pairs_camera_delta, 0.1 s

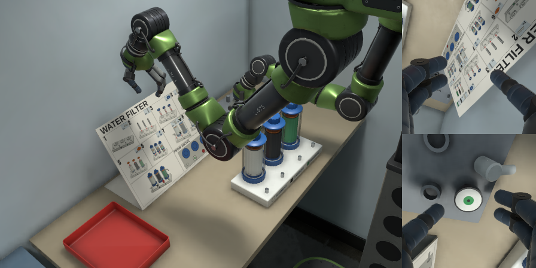R 172 -58 1573, 8 85 51, 93 12 -34, 57, tips 0 -38 146, 12 37 147, -12 37 147. L -157 -133 1207, 17 66 73, -95 -8 29, 49, tips 0 34 146, 12 -33 146, -12 -32 147. Base. Camera 1774, -6 -80 -60

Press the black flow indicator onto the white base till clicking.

R: position x=+0 y=+16 z=+12 rotation rx=+0.5 ry=-0.1 rz=+0.0 grip=-9 thumb thumb_x=+0 thumb_y=+5 thumb_z=+0 index index_x=+0 index_y=-5 index_z=+0 middle middle_x=+0 middle_y=-5 middle_z=+0 | L: grip=+1 thumb thumb_x=+0 thumb_y=+0 thumb_z=+0 index index_x=+0 index_y=+0 index_z=+0 middle middle_x=+0 middle_y=+0 middle_z=+0 | base forward=+0 left=+0 turn_left=+0.0
